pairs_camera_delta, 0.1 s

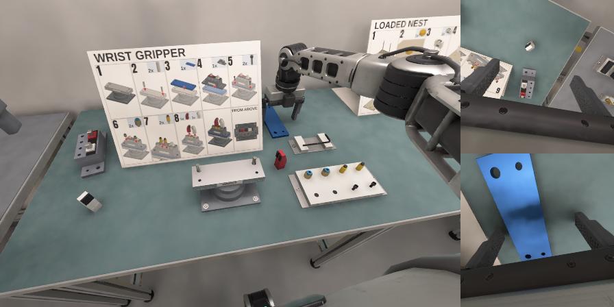R 169 -123 667, 0 65 76, 98 -16 14, 110. L -346 -25 234, 0 65 76, -95 24 -20, 110. Base. Head -13 50. Camera 1309, 0 -65 -76

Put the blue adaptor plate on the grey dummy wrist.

R: position x=+0 y=+4 z=+5 rotation rx=+0.1 ry=+0.0 rz=+0.0 | base forward=+0 left=+0 turn_left=+0.0
